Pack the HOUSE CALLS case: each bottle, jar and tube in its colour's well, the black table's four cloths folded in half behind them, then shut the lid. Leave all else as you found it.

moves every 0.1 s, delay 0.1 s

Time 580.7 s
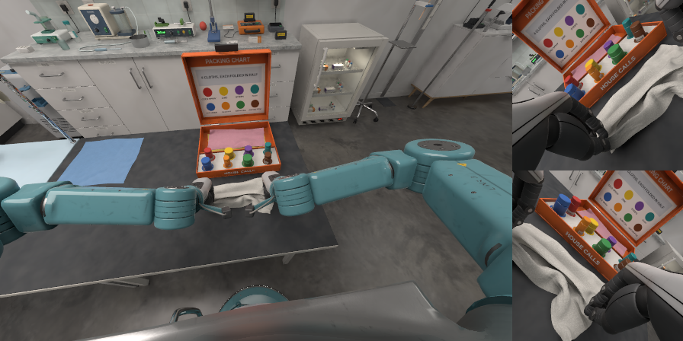C552 R510618317500600500486500599000t513547621i522548625m504551623e586565304 L464619311500600500513500401000t516456624i522442624m504449624e395561277 E492552

Rt504514492i498488494m500497499
Rt502507496i499493497m499500500
R500500500t502499499i501497499m499503501
Rt502495501i504500501m499504502
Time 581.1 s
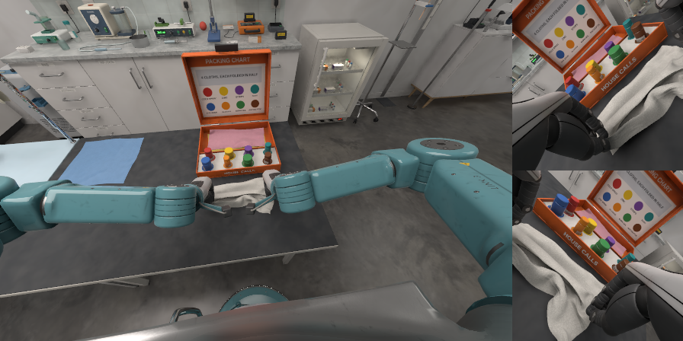C552 R510618318500600500486500599000t512547621i521550625m503553624e586564304 L464618312500600500513500401000t516456624i522442624m504449624e395561277 E492552

Rt501494501m499504502
Rt501491502i501505502m499506502
R499501499t501484502i502514502m500511501
R497502499t501481501i501520501m501514500
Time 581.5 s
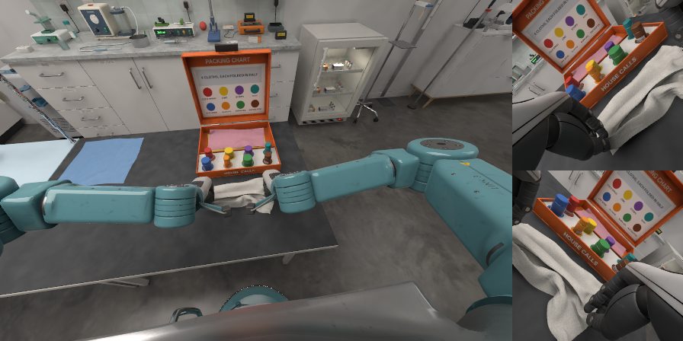C552 R510618318500600500486500599002t513539623i523553627m502559626e586564304 L464618312500600500513500401000t516456624i522442624m504449624e395561277 E492552

R495502498i499517501
R494502498501500500500i499510499
R493503497t500498501i498505498
R494505497i499501498e492501502
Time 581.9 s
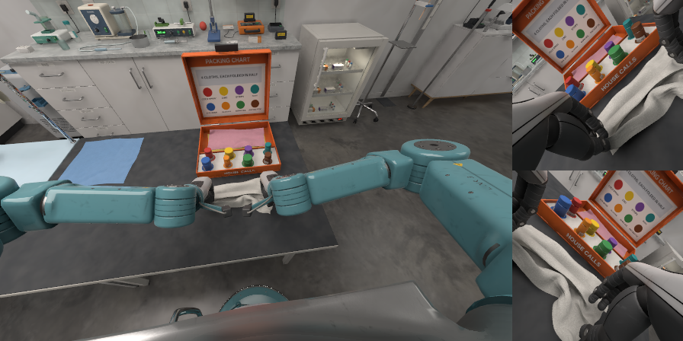C552 R508619317500600501486499599034t514522623i523571627m503571626e584565304 L464618312500600500513500401000t516456624i522442624m504449624e395561277 E492552

R496506498t501500501
R497507499t501501500i499500499
R498508499t501501500 L500500500
R499509500m501500500
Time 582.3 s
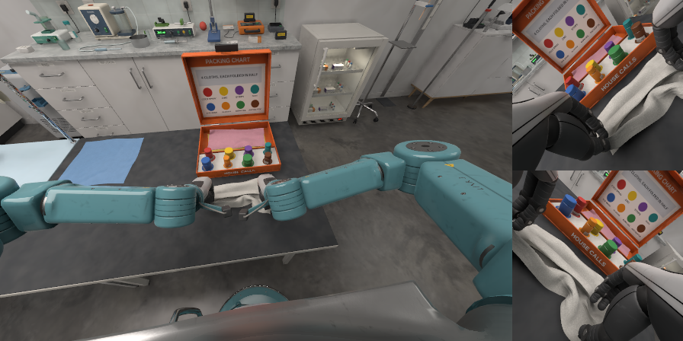C552 R506622316500600501486499599034t515522624i522571625m503571626e582566304 L464618312500600500513500401000t516456624i522442624m504449624e395561277 E492552

R500509500
R500508500
R500505500
R500503500
